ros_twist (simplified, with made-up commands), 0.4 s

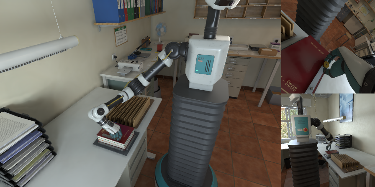R 347 -456 97, 0 0 -100, -20 98 0, 21, tips 15 28 125, 24 64 126, 7 64 126, -10 41 66, -22 39 60. Base. Camera 940 26 864, -77 -37 -51, -41 91 -4

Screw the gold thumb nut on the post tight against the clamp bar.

twist: {linear: {x: 0.001, y: 0.000, z: 0.001}, angular: {x: -0.01, y: 0.00, z: -0.34}}
gripper: {position: 0.004}
thumb: {thumb_x: 0.003, thumb_y: 0.035, thumb_z: -0.009}
index: {index_x: -0.001, index_y: -0.014, index_z: -0.005}
middle: {middle_x: -0.002, middle_y: -0.010, middle_z: -0.005}
ring: {ring_x: 0.000, ring_y: 0.000, ring_z: -0.005}
little: {little_x: 0.002, little_y: 0.000, little_z: -0.005}
cmd_vel: {linear: {x: 0.000, y: 0.000}, angular: {z: 0.000}}
